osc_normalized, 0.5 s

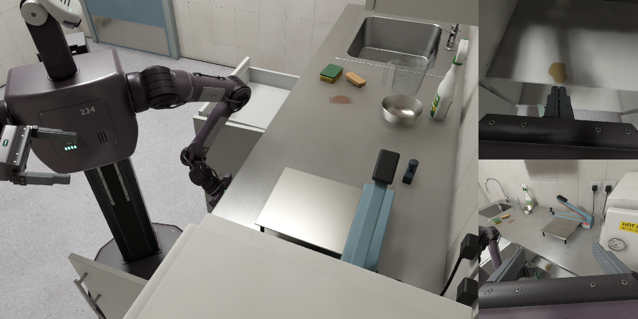R 372 -3 1272, 13 93 -33, 99 -16 -5, 110. L 172 416 667, 52 52 -68, 71 -71 0, 0. Camera 1027 155 1788, -69 22 -69, 34 94 -4

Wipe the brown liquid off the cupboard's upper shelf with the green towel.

[0.000, 0.000, 0.000, 0.000, 0.000, 0.000, -1.00, 0.000, 0.000, 0.000, 0.000, 0.000, 0.000, 1.00]
